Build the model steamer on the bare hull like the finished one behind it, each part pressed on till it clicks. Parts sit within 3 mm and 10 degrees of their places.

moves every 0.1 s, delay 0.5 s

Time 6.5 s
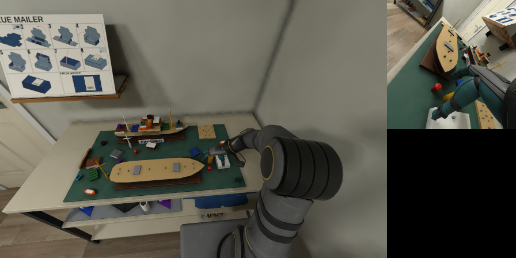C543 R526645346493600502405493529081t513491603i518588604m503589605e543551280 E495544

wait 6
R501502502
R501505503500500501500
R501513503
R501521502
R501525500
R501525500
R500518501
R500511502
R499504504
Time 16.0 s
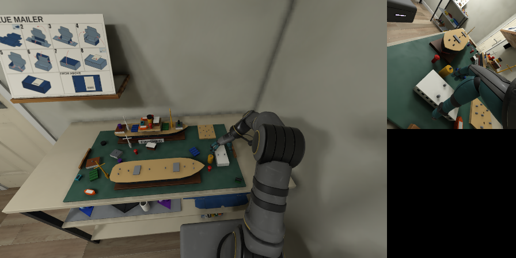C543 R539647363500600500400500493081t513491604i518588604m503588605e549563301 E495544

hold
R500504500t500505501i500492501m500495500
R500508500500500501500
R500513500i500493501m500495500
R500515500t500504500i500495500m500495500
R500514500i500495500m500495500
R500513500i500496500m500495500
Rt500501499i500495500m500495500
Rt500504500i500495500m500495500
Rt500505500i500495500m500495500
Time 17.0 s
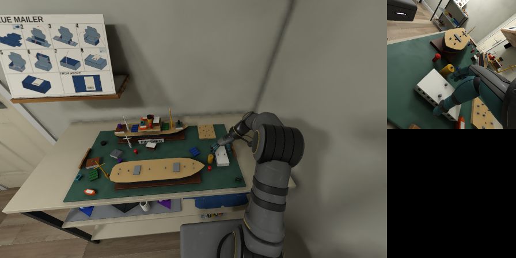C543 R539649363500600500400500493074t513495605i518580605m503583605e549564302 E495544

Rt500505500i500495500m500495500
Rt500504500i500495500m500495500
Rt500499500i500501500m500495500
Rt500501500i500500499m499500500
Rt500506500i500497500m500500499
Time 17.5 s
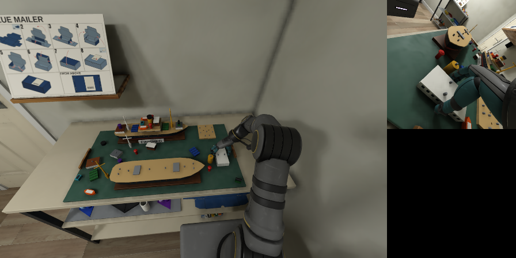C543 R539654363499600500400499493062t513500605i518573605m504575605e550565303 E495544

Rt500511500i500494500m500499500
Rt500513500i500492500m500496500
hold
Rt500512500i500491499m500495499
hold
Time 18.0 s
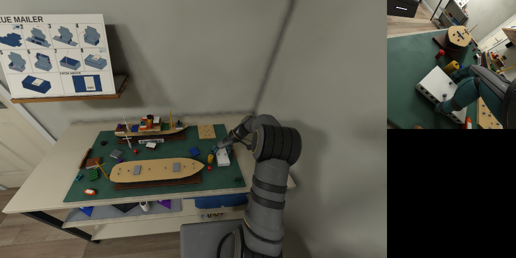C543 R539654363500600500400500493056t513501604i518571605m503570605e550565303 E495544

hold
R500489500
R499475500500501500500
R493457498498505499500
R483446495495510499500
R464447489490521497500
R445457483486531495500
R431473478486540491500
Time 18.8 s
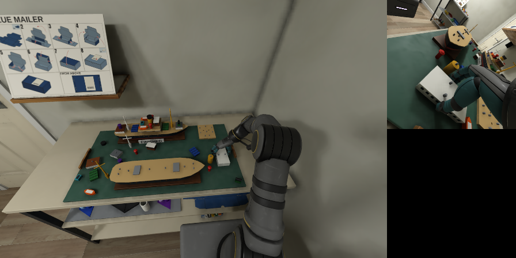C543 R539653363500600500400500493053t512503604i518569605m503570605e550565303 E495544

R423487475488544488500
R421495473492546486500t502513500i499493500
R421499472497546485500
R424500473503544487500
R428500474508542489500
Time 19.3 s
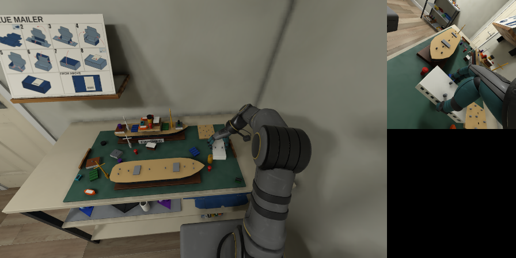C543 R530636360502600492401503511053t512503604i518569605m503570605e544557293 E495544

R433499476512539493500
R436498477515538497500
R438499477516536500500t499513500i500492499
R440500478516536504500
R443502480516534507500
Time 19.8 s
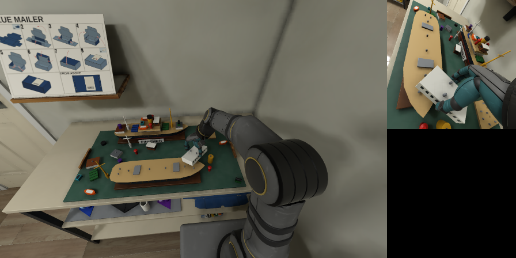C543 R501633350511597478425523563054t514504605i517570605m503570605e536550277 E495544

R454505485513528508500
R466507489510521507500
R481507494
hold
hold
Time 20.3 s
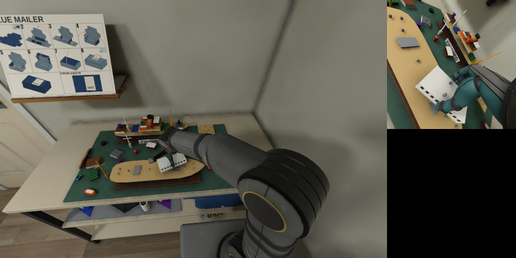C543 R476634341509599489467514593053t513504605i517569605m503570605e531549271 E495544

R501500500501501501500
hold
hold
hold
hold
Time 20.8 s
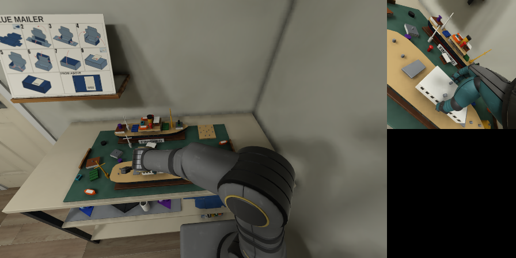C543 R463636337501600500492500600053t513503605i517569605m503570605e525551273 E495544

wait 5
R501499501
hold
hold
R502500503499500501500
R502500504498500501500
R502501505
R502502503
R502504502
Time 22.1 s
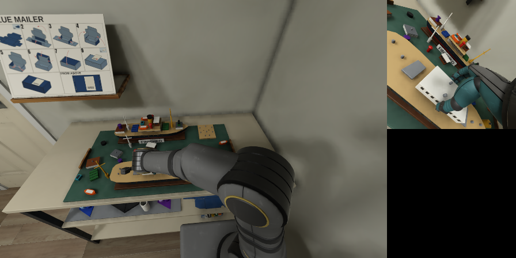C543 R462636337500600501493499600053t513503605i517569605m503570605e525551273 E495544

R502506501
R501507501
R501506500
R501505500
hold
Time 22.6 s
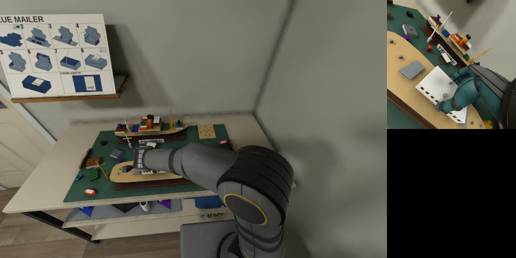C543 R463636338499600499493501600053t513503605i517569605m503570605e525551273 E495544

hold
R501500501
hold
hold
Rt500506500i500496500m500498500
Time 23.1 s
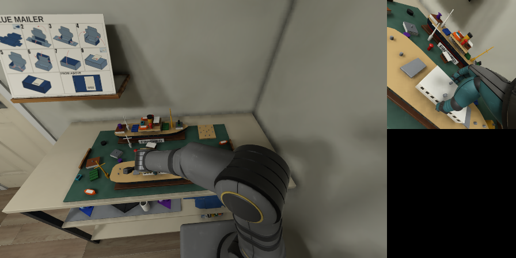C543 R463639338499600499493501600053t513503605i518569605m503570605e524551274 E495544

Rt500501500i500501500m500500501
Rt500499500m500501500
Rt500499500i500502500m500502500
Rt500498500i500502500m500502499
Rt500498500i500503500m500503500
Rt500496500i500507500m500507500
Rt500498500
Rt500501500
hold
R501494500
R501485500
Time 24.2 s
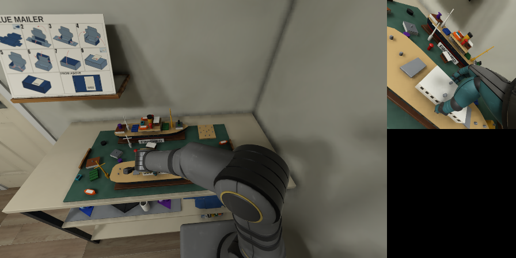C543 R463639338499600499493501600061t513500604i518573605m503573605e524552274 E495544

R501479501
R501479501
R501485507
R500491519500500499500
R500496526
R500499527
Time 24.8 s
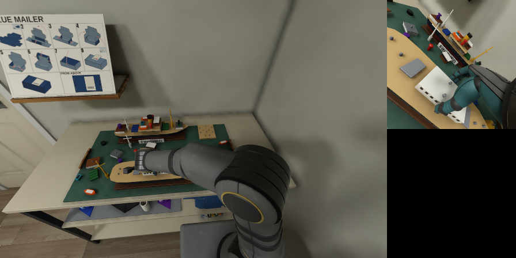C543 R463638338499600499493501600066t513500604i518578605m503579605e525551274 E495544

R501502521
R501505512
R501509506
R501510502
R501512501
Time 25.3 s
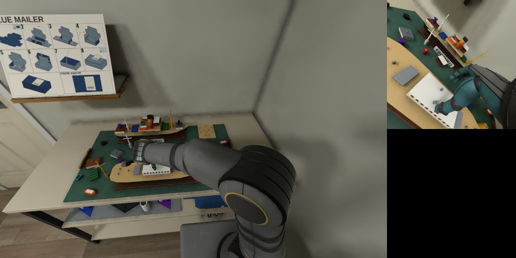C543 R463632342500600499493501600066t513500604i518578605m503579605e525551274 E495544

R501514500
R501515500
R501518500500500499500
R501519499
R501519499
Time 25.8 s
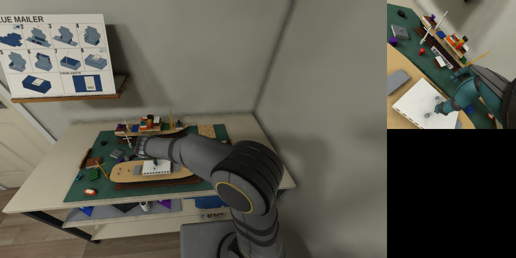C543 R463634347500600499494501600066t513500604i518578605m503579605e523553277 E495544

Rt501503501
hold
R502517499
Rt502504501
hold
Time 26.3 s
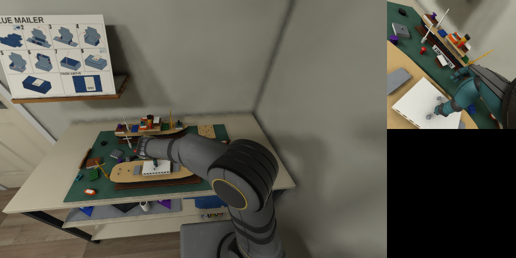C544 R455638347499600498491502600068t512498604i518578605m503579605e516555280 E495544

Rt502505501
hold
R502511499504501499500t503500502i500505500m500505500
R501502501501500500500t503494500i500508500m500510500
R503494503500500500500t503493499i500508499
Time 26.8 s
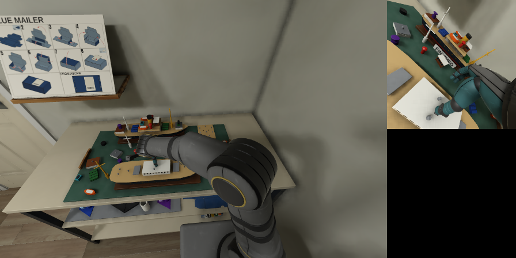C544 R454639347499600495491505599068t512498604i518578605m503579605e515555281 E495544

R507486507t503491497i500505499
R516481517t502492497
R529484531503500500500t499496499
R541494543503500500500t498499500
R550503552503500500500t498501501
R555509557503500500500
